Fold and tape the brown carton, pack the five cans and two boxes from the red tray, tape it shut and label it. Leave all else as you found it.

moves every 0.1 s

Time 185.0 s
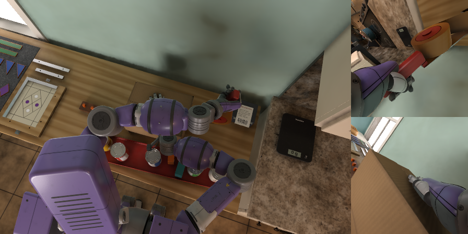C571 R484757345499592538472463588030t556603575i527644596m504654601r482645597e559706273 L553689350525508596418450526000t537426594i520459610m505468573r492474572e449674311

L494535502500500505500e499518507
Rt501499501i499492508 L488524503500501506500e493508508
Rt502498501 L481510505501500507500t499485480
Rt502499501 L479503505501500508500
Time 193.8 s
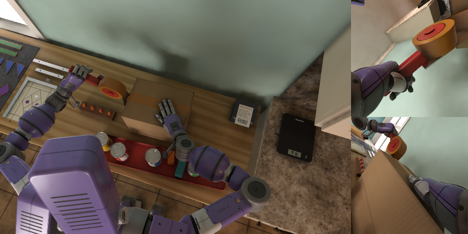C571 R497757338495592538464462586030t555604574i527644596m504653602r482645597e568704257 L405720394533498594435572525000t539427594i520461609m505467573r492472574e342720291

R501507500t503497503i499496505 L502460500503500515500
R502504501t504497503i499495505 L490452504503500515500
R505495504496499498500 L489446504503500512500t503480473
R509485507497498498500i499496504 L496444502502500508500
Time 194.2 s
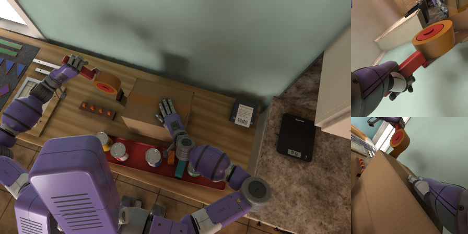C571 R497756339495593537463464586030t558602576i527642598m505652603r482645597e568703257 L404701395533499594421554529000t540427594i520460610m505467572r492473573e338708290

R514476509498498498500t501499501i498496505m500499501 L505444499500500505500
R519471508498497499500t497502498i500501500m500501499e504470492 L510444497500500504500t499480473
R528471504496496501500t496503497i500504497m500502498 L514449495t490481474
R537473500495495502500i501504496 L518454494499500500500
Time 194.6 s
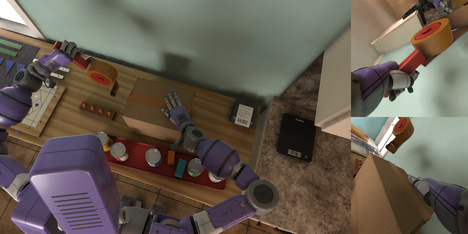C571 R505745342495594533459467585029t557603575i526641600m504652603r482645597e570691253 L408678394533500594417547530000t551424590i520462609m506468572r492475572e338701292

R542475497495495503500 L521459494
R543476496495496503500i500500499e506484473 L522463494
R538475497495496503500i500499500e505495479 L522471491496500496500
R527476496495494502500 L524482487493501492500
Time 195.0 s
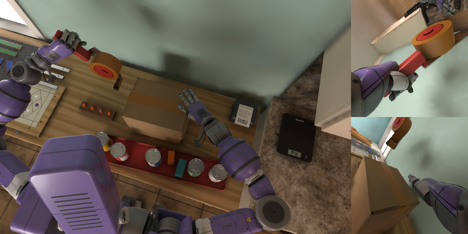C571 R522734341489596527455471584028t556604574i526640601m504653602r482645597e573684242 L417663391533500594417548529000t547426592i520462609m505468572r492474572e340695295

R513477496495494500500i500503496 L524498482489502487500
R499479498496495498500 L520513480485503484500
R490481499496495497500 L517524479482503483500
R487479500496495497500 L516532477478502485500
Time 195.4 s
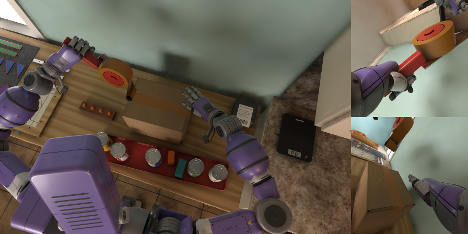C571 R524725340489597520448477582028t556604574i526640601m504653602r482645597e572682243 L426667383537511592429567521000t543426593i520462609m505467572r492473573e340700295

R488476501496495497500 L517538476474501488500
R489474502497495497500 L518541474472500492500t499479470e494505491
R489474502497495497500e492484513 L518544474471500495500
R489475502497495497500e491483513 L518544474470499497500e498496497
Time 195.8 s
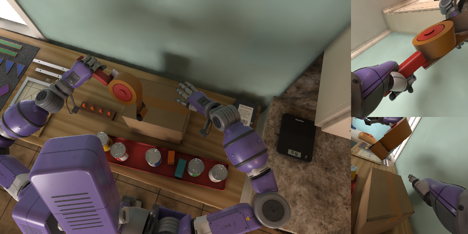C571 R520715340492599514441483579028t556604574i526641601m504653602r482645597e570677248 L433686372540540583437578493000t543426594i520462609m505467572r492473573e338703291

R488474503497494497500e490483514 L518541474470499497500e501499502
R488480503496494498500 L520543473469499499500
R487475503497495498500i500499500 L522538472469498501500
R485477501497495497500i501503496 L524537473469497504500
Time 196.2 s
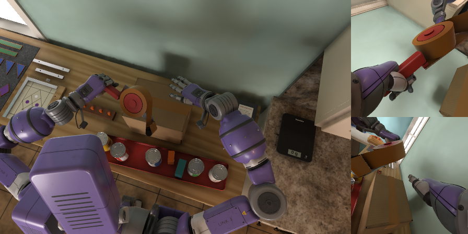C571 R515705341494599509434489575028t556604574i526640601m504653602r482645597e566671254 L441704360538570560439568460000t543426594i520462609m505467572r492473573e340704294

R483479500496494497500 L526539474469496507500
R480481500496494498500 L528538479470495509500
R477482499496494498500 L530537482470494512500
R473485497496494497500i500503496e484484514 L536534488470492514500
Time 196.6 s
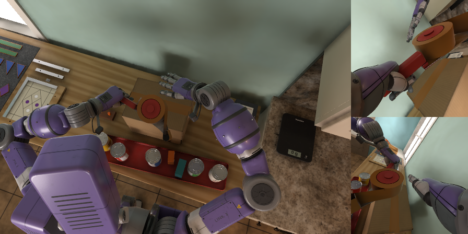C571 R508697341497600504429495570028t556604574i527641601m504653602r482645597e560665260 L451720351526591532436541435000t543426594i520462609m505467572r492473573e354708309

R470488495497494497500i500499500e484484513 L541529493472491515500
R478493496498496499500i500503496e489490509 L530517498482493511500
hold
hold
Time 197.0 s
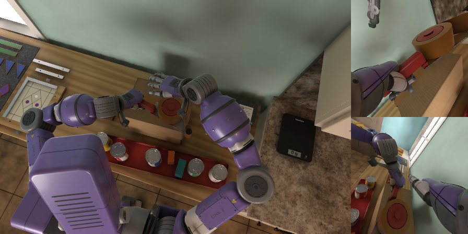C571 R498693339500600500424500565028t556604574i526640601m504653602r482645597e555661264 L464731347505600502439504421000t543426594i520461609m505467572r492473572e374707322

L499497499
R499500499i500499500
Ri500503496
hold
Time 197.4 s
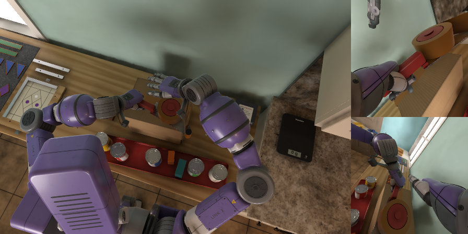C571 R498693339500600500424500565027t556604574i526639602m504653602r482645597e556661264 L464731347505600502439505421000t543426594i520461609m505467572r492473572e374707322

hold
hold
Rt502500500 L500499500500500498500
Rt520484506i499500499m500498501
Rt530454522i497498501m500495503r501497503
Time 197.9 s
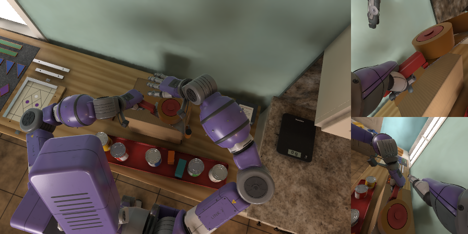C571 R498693339500600500424500565031t561601576i526640601m504653603r482645597e556661264 L464731347505600503439505421000t543426594i520461609m505467572r492473572e374708322

Rt515421536i496491505m500484506r503492505 L500498499
Rt475400535i497494503m500481504r504491505
Rt433403512r504490504
Rt443437496i499497500m499493499
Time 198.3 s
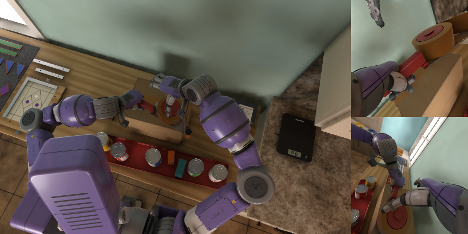C571 R498693339500600500424500565096t552495618i522632606m505632609r487634603e556661264 L464731347505600503439505421000t543426594i520461609m505467572r492473572e374708322

Rt465469489
Rt488490493m500499500
Rt498496496
Rt496499498
